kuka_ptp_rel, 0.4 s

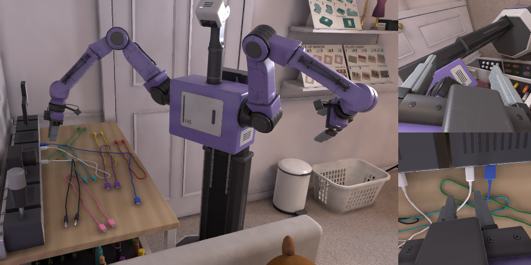R joints 158 30 -38 101 5 -36 -11, 417 -587 90, 21 -9 -97, -41 -91 0, 33. L joints 157 -6 -90 124 30 -118 63, 34 438 304, -48 -56 -67, 69 24 -69, 94. Torso joints 686. Base. Camera 1177 722 675, -77 -53 -36, -59 81 5

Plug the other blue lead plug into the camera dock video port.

R: PTP_REL {A1 4.84, A2 -4.80, A3 6.49, A4 13.84, A5 -5.03, A6 8.13, A7 -6.35}
